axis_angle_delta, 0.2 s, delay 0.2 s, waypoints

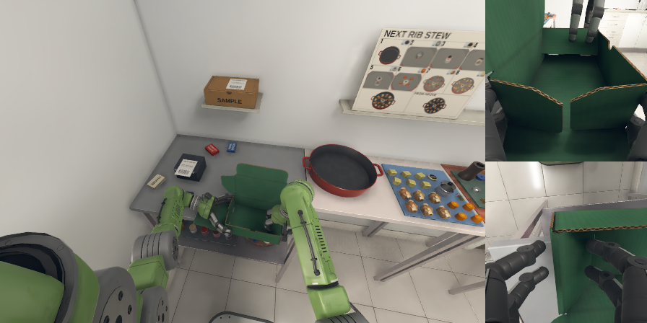R 454 -65 64, 11 6 -99, 5 100 7, 47, tips 18 -31 147, 18 31 146, -18 31 147, -18 -31 147. L 487 119 30, -1 -97 -26, -100 1 0, 126, tips 19 77 141, 18 -79 143, -18 -74 145, -18 78 143. Base. Camera 112 15 753, 68 12 -72, 18 -98 0

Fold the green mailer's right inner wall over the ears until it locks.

right position: -0.1 -0.2 0.2; rotation: 0.98 0.19 -0.01 0.8; gripper: 4.6; thumb: 0.0 0.0 0.0; index: 0.0 0.0 0.0; middle: 0.0 0.0 0.0; ring: 0.0 -0.1 0.0
left position: 0.0 0.0 0.0; rotation: 0.85 0.23 0.48 0.1; gripper: 12.5; thumb: 0.0 -0.2 0.1; index: 0.0 0.6 0.3; middle: 0.0 3.5 0.6; ring: 0.0 -4.2 0.8
base: 0.0 0.0 0.0
